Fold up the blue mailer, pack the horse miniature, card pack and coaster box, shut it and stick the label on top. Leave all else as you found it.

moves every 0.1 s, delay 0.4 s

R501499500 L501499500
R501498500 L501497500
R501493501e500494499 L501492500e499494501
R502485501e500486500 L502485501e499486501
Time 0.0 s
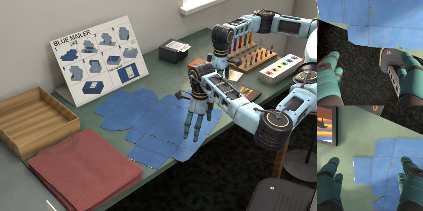C535 R563717604500600500455500411112t519434631i519566631m481566631r481434631e616672659 L537718530500600500545500589112t519566631i519434631m481434631r481566631e584674471

R502477501e500478500 L502477501e499478501
R502469500e500472499 L502469501e499473501
R502465500e499469498 L502465500e499471501
R501466500e499469498 L501466500e499471501
R501468501e500470499 L501468500e499471501
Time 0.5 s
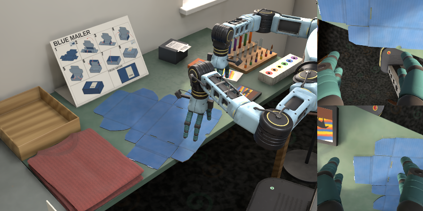C535 R563716604501600500455500411112t519434631i519566631m481566631r481434631e616671659 L536716530500600500545500589112t519566631i519434631m481434631r481566631e584673471

R501470501e500471499 L501470501e499471501
R502470501e500471499 L501470501e499471501
R502472500e500472499 L501471501e499472501
R502472500e500472499 L502471500e499473501
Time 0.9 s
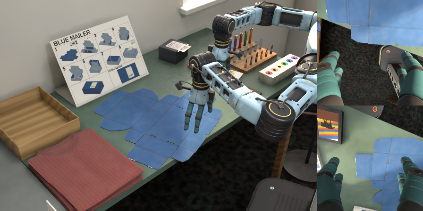C535 R563706604500600500455500411112t519434631i519566631m481566631r481434631e616662659 L537707530500600500545500589112t519566631i519434631m481434631r481566631e584664471

R501474500e500474499 L502473500e499474501
R501474500e500475499 L502474500e499475501
R501475501e500476499 L501475501e499475501
R502475501e500476499 L501475501e499475501
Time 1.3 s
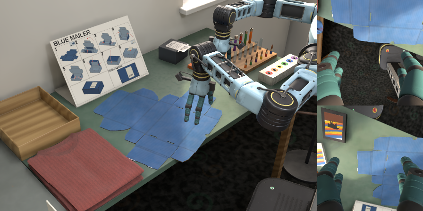C535 R563697604501600500455500411112t519434631i519566631m481566631r481434631e616653659 L537698530500600500545500589112t519566631i519434631m481434631r481566631e584655471

R502475501e500476499 L501475501e498475500
R502476500e500476499 L502476500e499476500
R502480500e500478499 L502479500e499477500
R502486500e500483499 Le499481500
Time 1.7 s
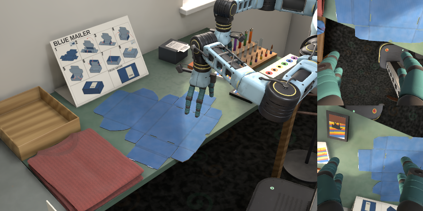C535 R563689604500600500455500411112t519434631i519566631m481566631r481434631e616645659 L537690530500600500545500589112t519566631i519434631m481434631r481566631e584648471

hold
hold
hold
hold
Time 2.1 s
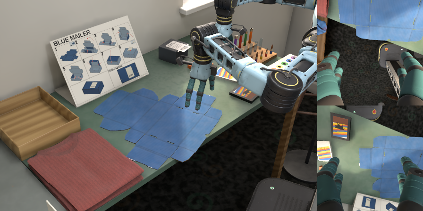C535 R563682604500600500455500411112t519434631i519566631m481566631r481434631e616637659 L537682530500600500545500589112t519566631i519434631m481434631r481566631e584638471

hold
B501504499
B503513498
B506524497
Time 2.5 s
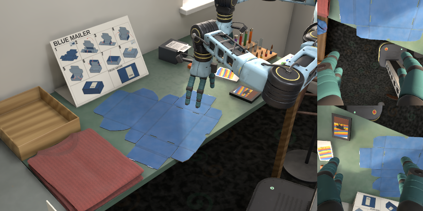C535 R563681604501600500455500411112t519434631i519566631m481566631r481434631e616636659 L537681530500600500545500589112t519566631i519434631m481434631r481566631e584637471

B509534495
B512543494
B514550493
B515555492
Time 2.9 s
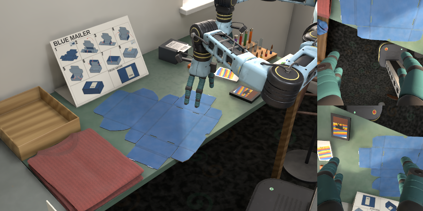C535 R562680603500600499455500411112t519434631i519566631m481566631r481434631e615635657 L535681529500600500545500589112t519566631i519434631m481434631r481566631e582637470

R501499500 B515557491
B515558491
B515556492
L502498501 B514552492
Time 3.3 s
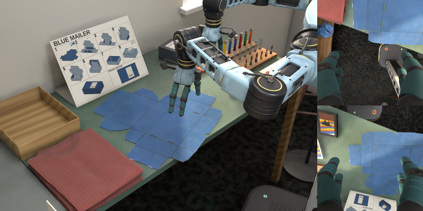C535 R549681590501600500453500412112t519434631i519566631m481566631r481434631e605636645 L521681517500600500547500588112t519566631i519434631m481434631r481566631e569637458

B513546493
B510538494
B508529496
B505518498
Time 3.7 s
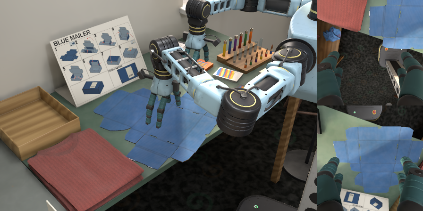C535 R532680573501600500451500413112t519434631i519566631m481566631r481434631e587635625 L501681500500600500549500587112t519566631i519434631m481434631r481566631e546637439

hold
hold
hold
hold
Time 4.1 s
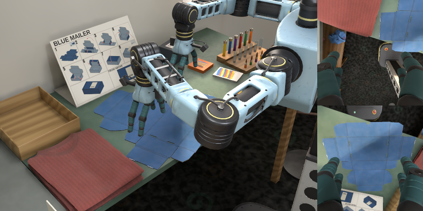C535 R523681565501600500449500414112t519434631i519566631m481566631r481434631e580635618 L492681493500600500550500586112t519566631i519434631m481434631r481566631e537637432

hold
hold
hold
hold
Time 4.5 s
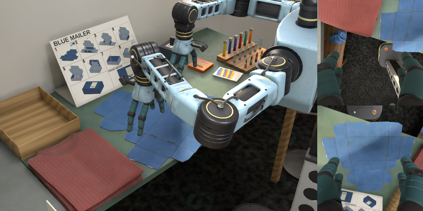C535 R524680566500600500449500414112t519434631i519566631m481566631r481434631e579635617 L492681494500600500550500586112t519566631i519434631m481434631r481566631e535637431

hold
hold
hold
hold
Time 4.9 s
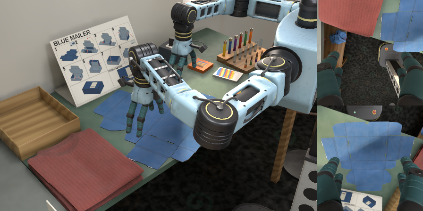C535 R523680565501600500450500414112t519434631i519566631m481566631r481434631e579635616 L491681493500600500550500586112t519566631i519434631m481434631r481566631e535637431

hold
hold
hold
hold
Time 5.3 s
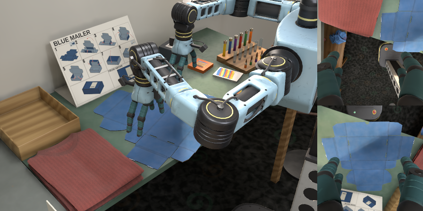C535 R523680565501600500449500414112t519434631i519566631m481566631r481434631e579635616 L492681493500600500550500586112t519566631i519434631m481434631r481566631e535637431

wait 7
R501503503t500501500i500499500m500499500r500501500 L504502503500502501500t500499500i500501500m500501500r500499500
R498524512t500512500i500488500m500488500r500512500 L515517512499514505500t500488500i500512500m500512500r500488500
R495548523 L529535523497528510500
R492567532t500511500i500489500m500489500r500511500 L540549532496540514500t500489500i500511500m500511500r500489500
R491577537t500502501i500496501m500496501r500504501 L546556537496546515500t500489500i500511500m500511500r500489500
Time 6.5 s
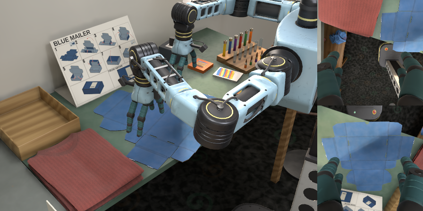C535 R523680565501600500449500414112t519434631i519566631m481566631r481434631e579635616 L492681493500600500550500586112t519566631i519434631m481434631r481566631e535637431

R490580539t500512501i500481501m500481501r500519501e509535507 L546558539497548515500t500489497i500511499m500511499r500489499
R490582539501499501500t500503500i500495500m500495500r500505500e508533503 L545559541497549515500t500489493i500511495m500511495r500489495
R489582539t500513500i500481500m500481500r500519500e506532498 L540559544497549516500t500486485i500511488m500511488r500489488
R490578538t500495498i500507498m500507498r500493498 L538559548497549516500t500485483i500517482m500517482r500483482
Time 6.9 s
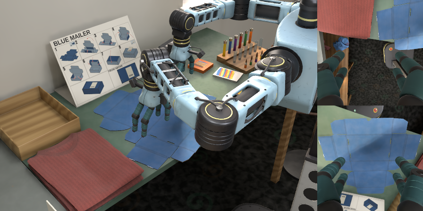C535 R521691570501600500449500414092t519446631i519555632m481555632r481445632e580641619 L497689498492600498567507574093t519554631i519445631m481445631r481555631e536638431

R493558529t500495499 L540559548497549516500t500488487i500514485m500514485
L547560544497549516500t500492491i500511488m500511488r500489488e480538537
R500514508 L556560536498549516500t500497497i500504495m500504495r500496495
L560557527498547516500t500498498i500502497m500502497r500498497
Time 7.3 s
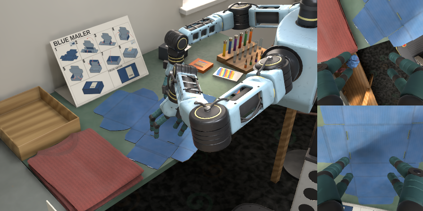C535 R518716581501600500450501414073t519454632i519543633m481543633r481457633e583651620 L509707510476597501592523532065t519539624i519458627m481458627r481542627e532643434

L548541516499535512500i500501500m500501500r500499500
L531524509t500496498i500505498m500505498r500495498
L515510503500510503500t500499500i500502499m500502499r500498499
Lt500497499i500505498m500505498r500495498
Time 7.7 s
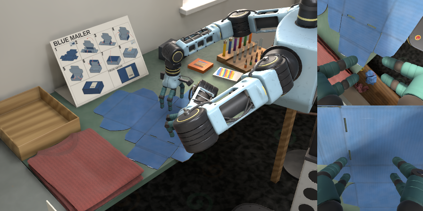C535 R515730589501600500450501413085t519449631i519550631m481550631r481450631e584657619 L523728525462591514589540477037t519526610i519473611m481473611r481527611e525657448

L502501500t500502500i500499499m500499499r500501499
Lt500502501
Lt500502501i500498500m500498500r500502500
hold
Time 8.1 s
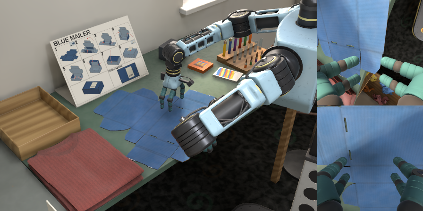C535 R516730589500600501450501413086t519449631i519551631m481551631r481449631e584657619 L533736528459588523577547457031t519523609i519476610m481476610r481524610e525662450

R502499500
hold
R503499500
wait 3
R501514500 L505512502503499505500
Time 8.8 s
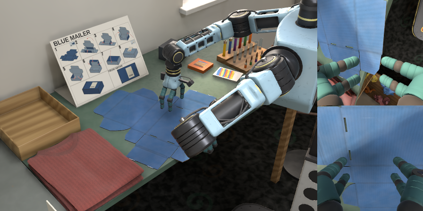C535 R516730589500600501450501413086t519449631i519551631m481551631r481449631e584657619 L533737528459588523576547456034t519525610i519475609m481475609r481525609e525662450

R501528500499500500500 L507524505506499510500
R501537500 L506539506506500511500
R501537501 L501544507505500508500e505526518
R501532500 L500535505
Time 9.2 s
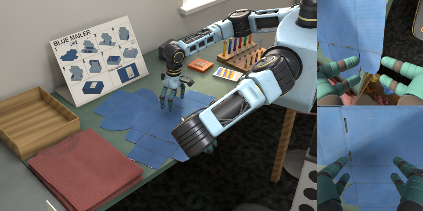C535 R516731589500600501450501413086t519449631i519551631m481551631r481449631e584658619 L533737528459588524576548456034t519525610i519475609m481475609r481525609e525662450

R502528500 L499522503
R502519500500500501500
hold
hold
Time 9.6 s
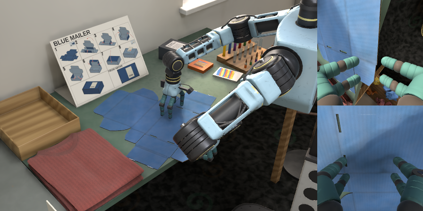C535 R516741589501600500450500413086t519449631i519551631m481551631r481449631e584662616 L533747530451583528572556459034t519525610i519475609m481475609r481525609e527669454

L500500501
Ri500501501m500501501r500500501
hold
Rm500502501
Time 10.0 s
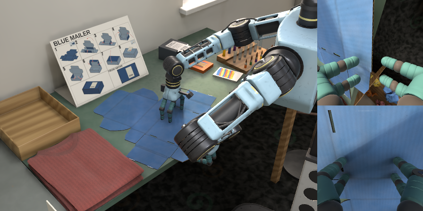C535 R516745588500600500450500413087t519448631i519551631m481551631r481448631e583664613 L533751530450582529571557460034t519525610i519475609m481475609r481525609e527671456

hold
Ri500502500 L500499501
hold
hold
R502509501 L496500504
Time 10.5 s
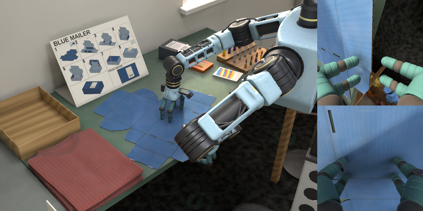C535 R516745588500600500450500413086t519448631i519551631m481551631r481449631e583664613 L533751530450582529571557460034t519525610i519475609m481475609r481525609e527671456

R502510501m500503499 L491500507
L487500509
L486500509
L489497507
Ri500503500m500499500 L493493505499500499500
L496490503498500498500
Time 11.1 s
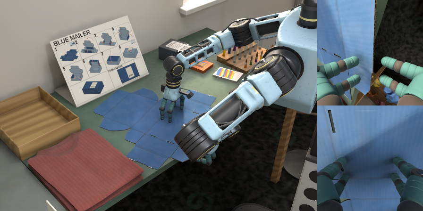C535 R516745588500600500450500413087t519448631i519551631m481551631r481449631e583664613 L532751531450582529571557460034t519525610i519475609m481475609r481525609e526671457

Rt500501501 L497488503498500496500
L494483505495500492500
L491477508492500486500
L489474513489500482500e484476510
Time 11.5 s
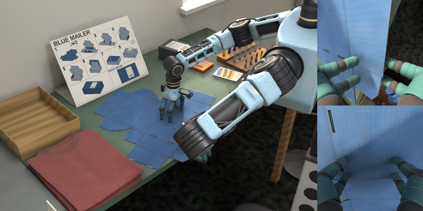C535 R516745588500600500450500413087t519448631i519551631m481553631r481448631e583664613 L529750533450582528571557459034t519525610i519475609m481475609r481525609e526670457

L487475517488500479500
R502510501i500503501 L486477523488500479500i500501500m500501500
L483479526488500479500t500497498i500504498m500504498r500496498
Rt500501500m500499501 L480483529489500480500t500495498i500507497m500507497r500493497
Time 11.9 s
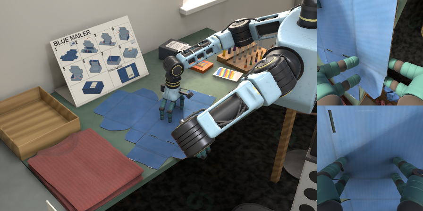C535 R516745588500600500450500413087t519448631i519551631m481552631r481449631e583664613 L528746534456586525575550457035t519526610i519475609m481475609r481526610e524667457

L476489530489500481500t500494497i500508496m500508496r500491495
L472496529490500483500t500496498i500504498m500504498r500493497
L469502526491500485500t500497498i500503500m500503500
L469509523494500489500t500499499i500500501m500500501r500497499
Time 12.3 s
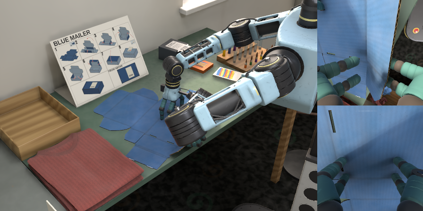C535 R516745588500600500450500413087t519448631i519551631m481552631r481448631e583664613 L523740539478597512584525452033t519526610i519477609m481477609r481526610e518660464

L470515521t500499500i500499502m500499502r500498500
Ri500503500m500499500 L474522518499499496500e501508525
L477526515t500500501i500498501m500498501r500498499e502508523
Rm500499499 L484522510i500498501m500498501r500498499
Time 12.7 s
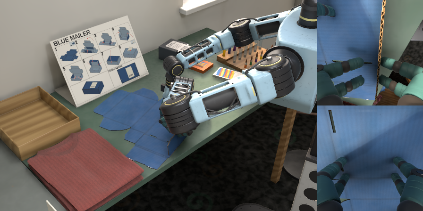C535 R516745588500600500450500413087t519448631i519551631m481552631r481449631e583664613 L517738546493600503586507450024t519522609i519483606m481483606r481522608e516660472

L489517507500500501500t500498500r500497500
R497502502r500501500 L497502502500500500500t500499501
Rm500501500
Ri500499500
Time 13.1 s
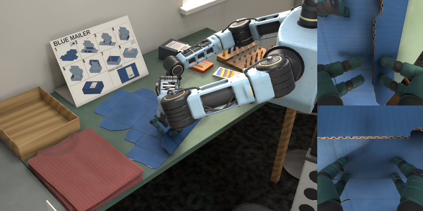C535 R516745588500600500450500413087t519449631i519552631m481552631r481449631e583664613 L510742551501600500587499450026t519524608i519482608m481482608r481525609e516662480

hold
Rr500502500
Rt500502501i500498500
Rr500502500
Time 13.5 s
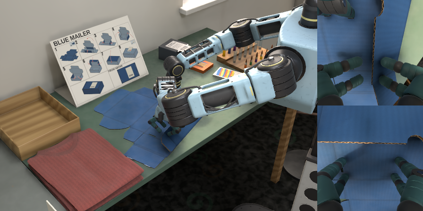C535 R516745589500600500450500413090t518448631i519554631m481551631r481447631e583665613 L508743552502600500586499450027t519524608i519481608m481481608r481524608e516662481

Rt500503500i500498500r500502500
R501506501i500498500r500501500 L503499499499501501500
R501511501i500497500 L507493496499503502500
R501513500 L512489492
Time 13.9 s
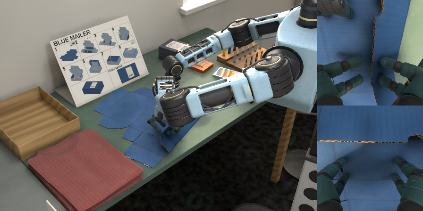C535 R515745589500600500450500413090t519448631i519553631m481552631r481448631e583664613 L508743552502600500587499450027t519523608i519481608m481481608r481523608e516661481

Rm500500501r500500501 L517488489500502502500
Rt500504501 L524490484
Ri500496501m500500501 L532491479
L534484478
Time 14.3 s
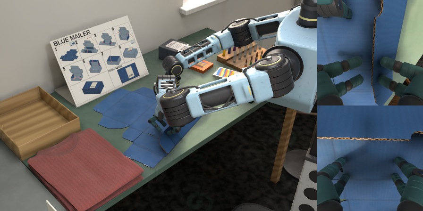C535 R515745589500600500450500413090t519447630i519553630m481552631r481448631e583664612 L510741551500600500586500448026t519523609i519481608m481481608r481522608e516660480

Rt500505501 L529472482
Ri500496501 L519470488t500502501i500494501m500494501r500503501
Rt500506502m500501501 L510478494
L504489497
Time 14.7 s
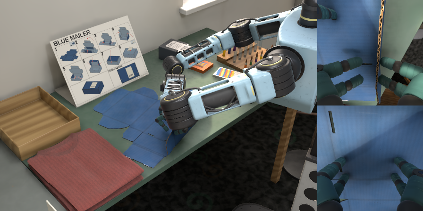C535 R515745589499600500450500413090t519447630i519552630m481551631r481448631e583665612 L517738546499600500585501448026t519523609i519481608m481481608r481522609e516659475

Rt500507502
Rr500501501
Ri500496501
Rt500507501m500501501
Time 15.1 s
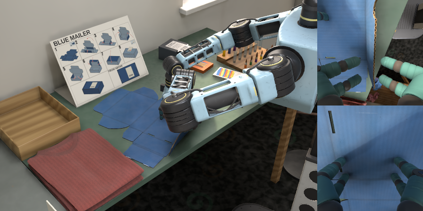C535 R515745589499600500450500413089t519447631i519552631m481551631r481448631e583665612 L523730542499600500585501448032t519524610i519476609m481476609r481524609e516657469

Rt500508501i500495501r500502500
hold
Ri500495502m500501501 L498501501
Rm500501501
Ri500494502
Rt500508501i500494501
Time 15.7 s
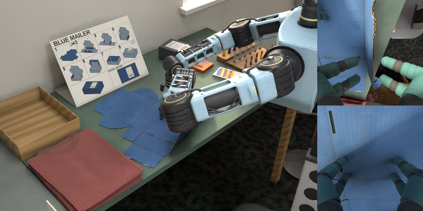C535 R515745589499600500450500413089t519447631i519552631m481551631r481448631e583665612 L523729542499600500585501448034t519525610i519475609m481475609r481525610e516656469

Rr500501501 L499501501
Rm500501500
hold
R501509500 L502501503501500502500
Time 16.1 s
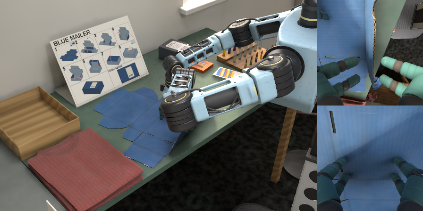C535 R515745589499600500450499413088t519448631i519552631m481552632r481449631e583665612 L523729542499600500585501448034t519525610i519475609m481475609r481525610e516656469

R501492500i500493501 L515500510507501512500e500501502
R501477500 L528500518514501522500e501507507
R501474500 L533504523517501527500e502514513
Rt500498500i500501500m500499500r500499500 L530511523517501525500e504520517
Rt500494499i500504499 L517526520513500517500e506523517
Ri500505499r500499499 L503536516t500496500i500505500m500505500r500496500e506520515
L495533510
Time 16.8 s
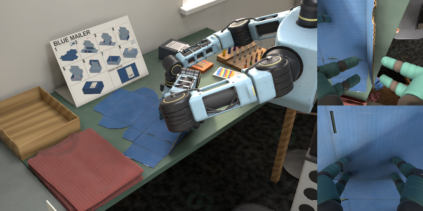C535 R515744589500600500450500413079t519453632i519548632m481553632r481449632e583664614 L525730544490599504584511448034t519525610i519475609m481475609r481525610e516657469

Rt500498500 Lt500495500r500495500
Lt500494500i500505500m500505500r500495500
Lt500494500i500505500m500505500r500495500
Lt500494500i500505500m500505500r500495500
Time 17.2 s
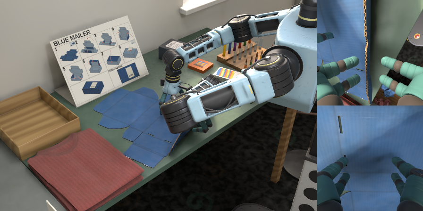C535 R515738589500600500450499413083t519450631i519550632m481552631r481449632e584661616 L531735551469593518579536451033t519524610i519476609m481476609r481524610e517663475

Lt500494500i500505500m500505500r500495500
Lt500494500i500505500m500505500r500495500
Lt500494500i500505500m500505500r500495500
Lt500494500i500505500m500505500r500495500
